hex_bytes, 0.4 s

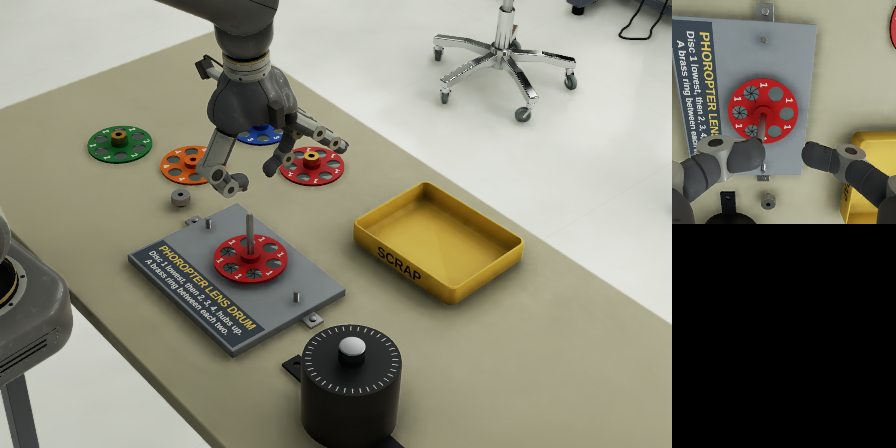R -83 902 1229, 4 100 4, 76 -6 65, 28, tips 0 -27 158, 30 124 157, 0 25 160, -30 125 157. Camera 1043, 2 62 78, 100 -3 0

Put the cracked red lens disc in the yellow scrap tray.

7676ECA577F7804800D05800800800800800800800800800800800800
